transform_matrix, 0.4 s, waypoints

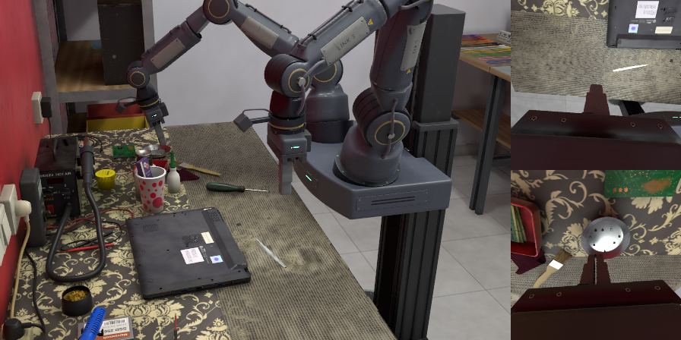R 510 -381 56, -26 -2 -97, 7 -100 0, 3. L 340 383 233, 0 1 -100, 0 -100 -1, 0. Base. Camera 653 1405 747, -22 -89 -41, -97 24 1
right matrix: 0.963 0.071 -0.261 0.510 0.069 -0.997 -0.017 -0.381 -0.261 -0.001 -0.965 0.056; gripper: 0.003
left matrix: 1.000 -0.001 -0.002 0.340 -0.001 -1.000 0.007 0.383 -0.002 -0.007 -1.000 0.233; gripper: 0.000
base: 0.000 0.000 0.000

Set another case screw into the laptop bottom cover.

right matrix: 0.858 0.457 -0.235 0.466 0.441 -0.889 -0.120 -0.225 -0.264 -0.001 -0.964 0.094; gripper: 0.000
left matrix: 1.000 -0.002 -0.002 0.340 -0.002 -1.000 0.005 0.383 -0.002 -0.005 -1.000 0.233
